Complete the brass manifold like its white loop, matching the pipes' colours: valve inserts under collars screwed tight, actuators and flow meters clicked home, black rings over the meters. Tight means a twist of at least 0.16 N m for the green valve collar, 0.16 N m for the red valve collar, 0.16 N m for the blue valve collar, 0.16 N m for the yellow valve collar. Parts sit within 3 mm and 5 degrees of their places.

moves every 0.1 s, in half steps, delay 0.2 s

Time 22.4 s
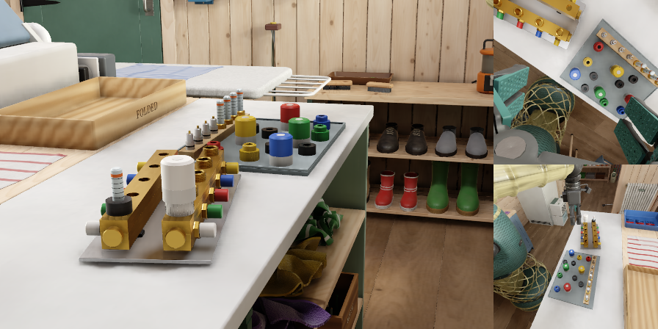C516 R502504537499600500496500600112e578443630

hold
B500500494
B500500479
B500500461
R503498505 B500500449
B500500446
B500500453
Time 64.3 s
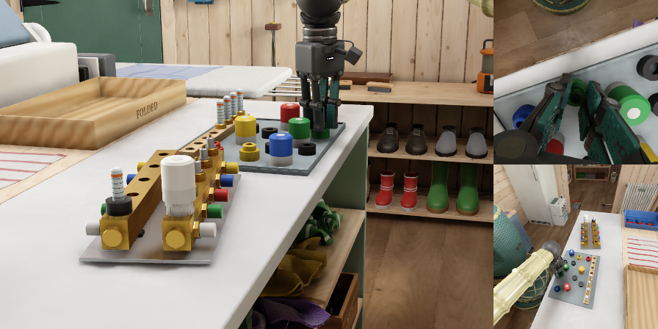C516 R532573580500600500419500441020e594495680

R495444487500484500500e499482492
R488462475500480500500e479480480
R475472447500480500500e453474462
R464478424500480500500e431472445
R456482410500478500500e419470430
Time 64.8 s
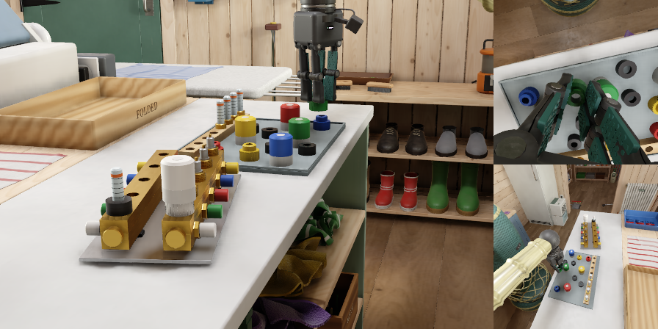C516 R530560576500600500428500431020e594489678

R454484404500478500500e419472424
R453486400499478503500e420476420
R453488400499480503500e424482420
R453490402498480501500e428488419
R452492403498478501500e431492415
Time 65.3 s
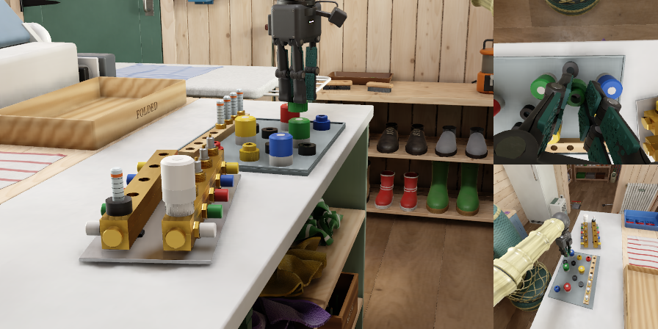C516 R518555551500600501443501418020e574481659

R451492401498478501500e433496415
R453492400498478501500e436498413
R453494402499478503500e442502411
R452494403499480503500e446506410
R451496401498480501500e447510409
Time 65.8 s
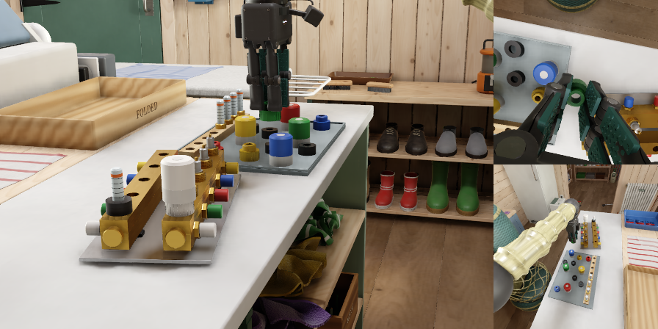C516 R505552524501600500461501408020e554479635

R451496401498478501500e450510406
R451498401499478503500e455514406
R453500402499480503500e461516404
R452500403499480503500e464518402
R452502405499478503500e466522402
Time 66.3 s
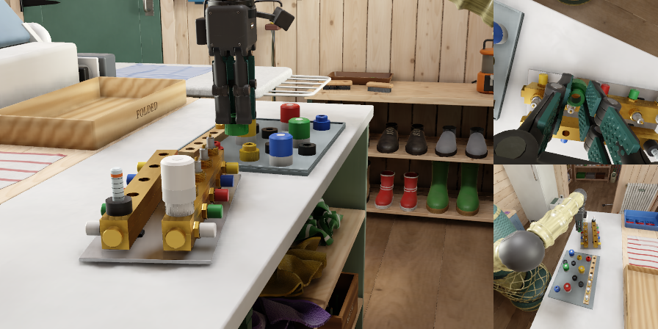C516 R492551497501600500480500402020e540482609

R457504412499478503500e472524410
R462506425499478503500e478524421
R469508441499480503500
R477510457498480501500
R486510475500484500500
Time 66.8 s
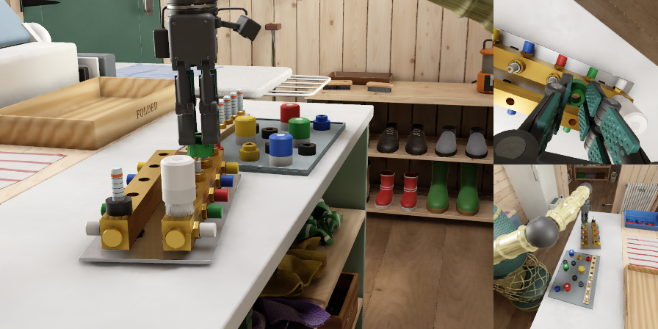C516 R481552474500600500501500400020e532488584

R494510490501492502500
hold
R500500500498498501500
hold
hold
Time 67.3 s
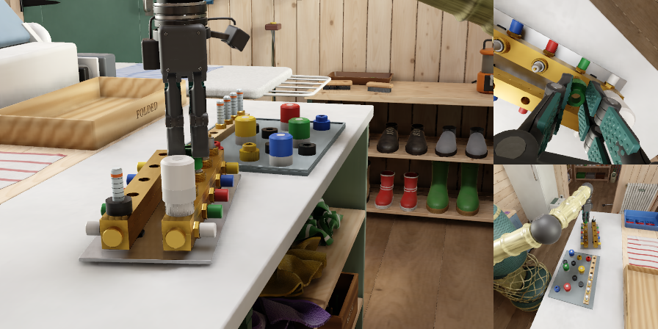C516 R478555469500600500510500401020e530490577

R500510500
R497522499
R497526499
R500524500e494516500
R503520501e494514502
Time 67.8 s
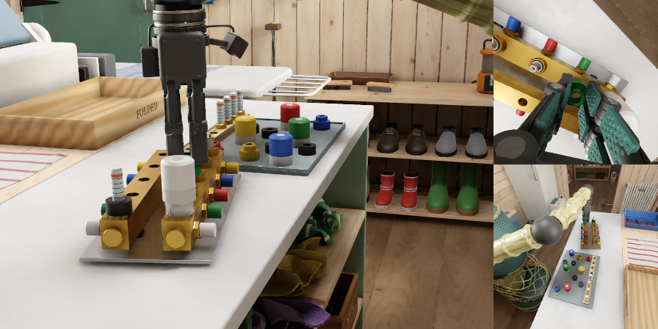C516 R478558469500600500511500401020e530491577

R501518502e496508501
R500516500e496508501
R500514500500504500500
R500508500502516499500
R498504501502534499500
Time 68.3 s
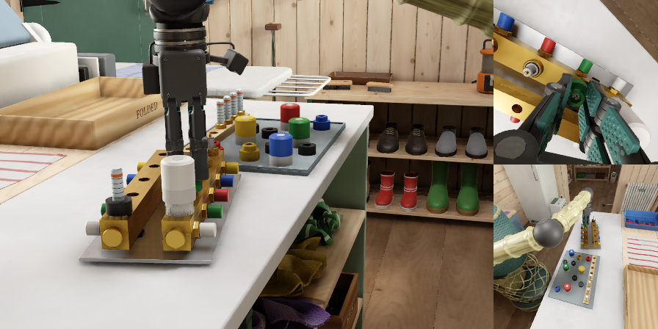C516 R478563469500600500510500401020e529494577

R500504500502566499500e507484495
R500504500502594499500
R498504501502606499500e514466486
R498504501502608499500
R498504501504608499500e517464483
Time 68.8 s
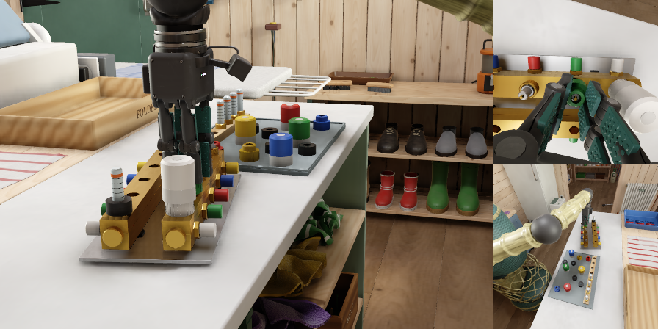C516 R478563469500600499456499410020e530490576

R498504501504608499500
R498504501504608499500e519462478
R498504501502608499500
R498504501502608499500e522460474
R498504501504608499500
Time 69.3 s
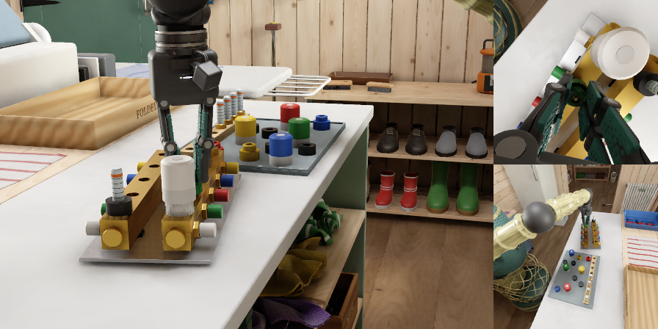C516 R478563469500600499401499489020e535480572

R498504501503608497500e524464467
R498504501501608497500
R498504501502608499500e527462464
R498504501502608499500
R498504501501608497500e531464458
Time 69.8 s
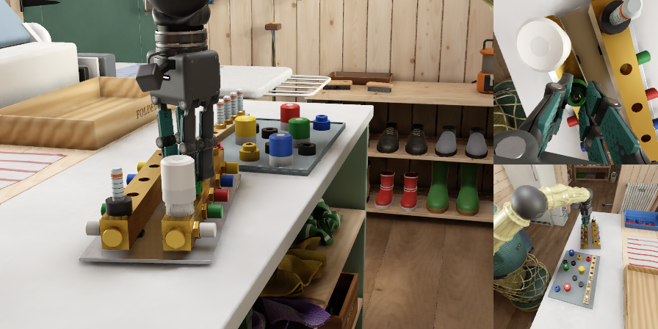C516 R478563469500600499437500578020e541469564

R498504501502608499500e531466454
R498504501502610499500
R498502501502606499500
R498502501502586499500e528478455
R496502501502562499500
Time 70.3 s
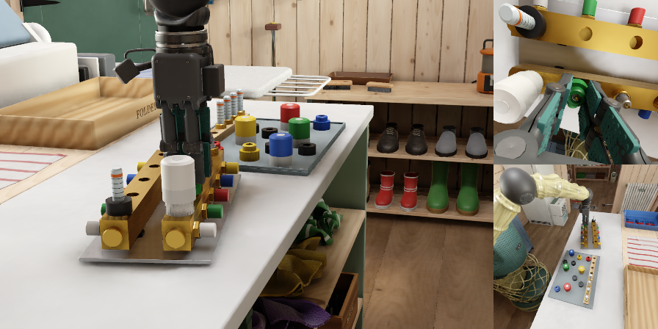C516 R478563469500600499532501595020e550459553

R496502501502534499500
hold
hold
R496502501502500499510
R496502501502500499507
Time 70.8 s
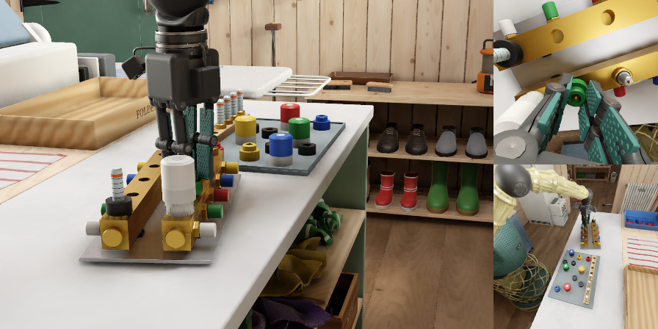C516 R478563469500600499565501576020e555455546

hold
hold
R500502500500498500500
R500500500500484500500
R500498500500464500500
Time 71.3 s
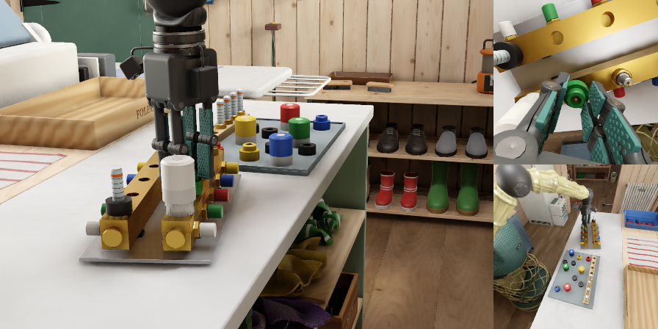C516 R478563469500600500566500576027e555456546

R500498500498434501500e478518537
R502498499498408501500
R501500502500398500500e464532551
R502500499500396500500
R500500500498394501500
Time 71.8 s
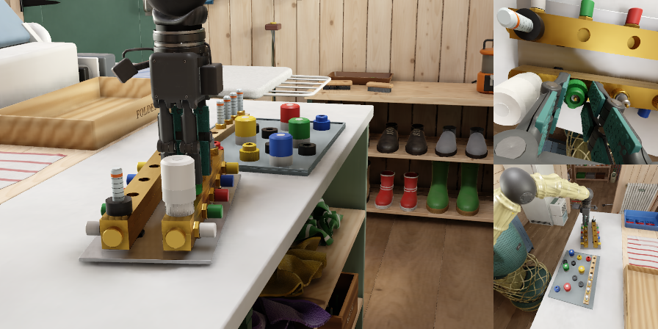C516 R478563469500600500515500599027e550459552

R500500500498394501500e469540542
R500498500498394501500
R500502500500394500500e471542535
R502500499500396500500
R502500499498396501500e475542529
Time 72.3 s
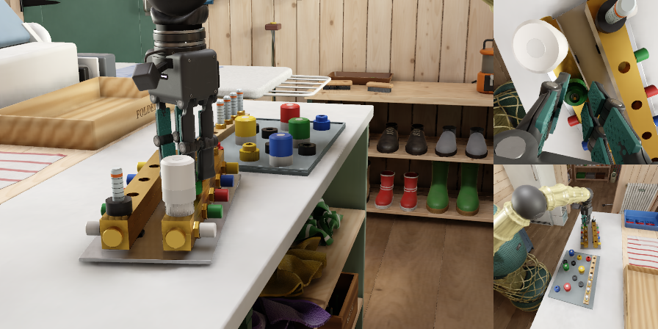C516 R478562469500600500425500566027e542469564

R500500500498394501500
R500502500498394501500e477542524
R502500499500396500500
R500500500500396500500e479542519
R500500500498394501500
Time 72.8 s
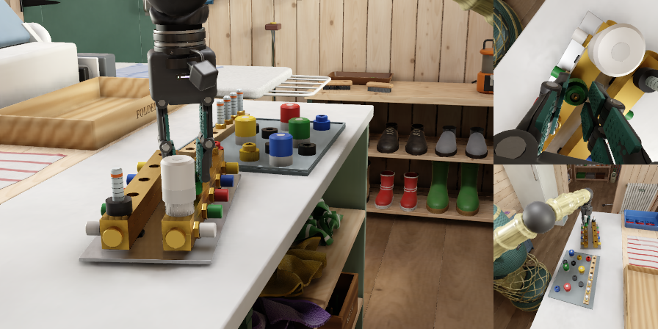C516 R478563469500600500403500474027e535480571

R500502500498394501500e483538517
R502500499498394501500
R502500499498398501500e487532511
R500500500500418500500
R500500500500440500500e493520505
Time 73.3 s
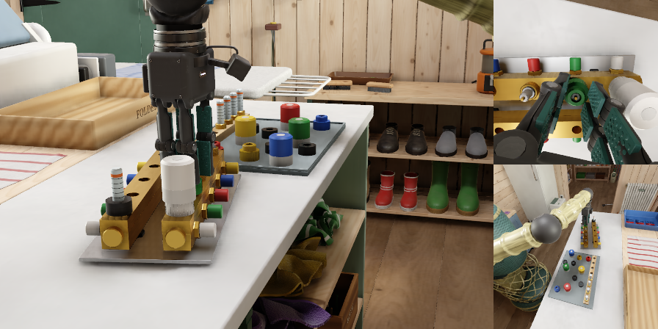C516 R478563469500600500469500405027e530490576

R502500499500468500500
R500500500
hold
R500500500500500500473
R500500500
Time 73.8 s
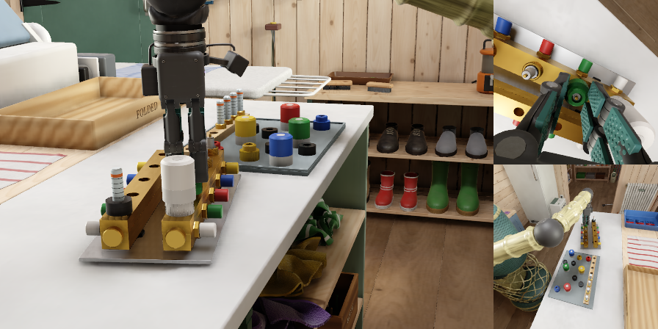C516 R478563469500600500505500400027e529494577

hold
hold
R498500501500506500500
R498500501500530500500
R498500501501558502500e506484498
